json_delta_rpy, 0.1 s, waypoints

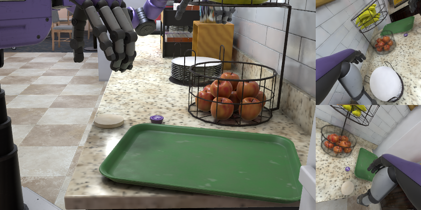R 678 10 206, -1 -1 -100, 99 14 -1, 134, tips 26 3 218, 37 161 219, 7 164 219, -22 164 213, -49 173 184. L 550 679 255, 1 0 -100, -98 21 -1, 168, tips 25 43 201, 37 -206 201, 7 -207 202, -22 -208 196, -49 -203 164. Camera 1374 -618 382, -59 74 -32, 78 63 1

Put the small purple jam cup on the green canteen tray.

{"right": {"position": {"x": 13.8, "y": 26.0, "z": -25.5}, "rotation": {"roll": 0.5, "pitch": -0.9, "yaw": 6.6}, "grip": 0.62, "thumb": {"thumb_x": 0.0, "thumb_y": 15.8, "thumb_z": 0.0}, "index": {"index_x": 0.0, "index_y": -17.0, "index_z": 0.0}, "middle": {"middle_x": 0.0, "middle_y": -15.8, "middle_z": 0.0}, "ring": {"ring_x": 0.0, "ring_y": -15.7, "ring_z": 0.0}, "little": {"little_x": 1.0, "little_y": -7.5, "little_z": 3.4}}, "left": {"position": {"x": 4.8, "y": -8.7, "z": -39.1}, "rotation": {"roll": 0.0, "pitch": -0.2, "yaw": -10.9}, "thumb": {"thumb_x": 1.3, "thumb_y": 0.3, "thumb_z": -0.3}, "index": {"index_x": -0.1, "index_y": 0.0, "index_z": -0.1}, "middle": {"middle_x": 0.1, "middle_y": 0.3, "middle_z": 0.1}, "ring": {"ring_x": 0.1, "ring_y": 0.3, "ring_z": 0.4}, "little": {"little_x": -0.2, "little_y": -1.2, "little_z": -0.8}}}
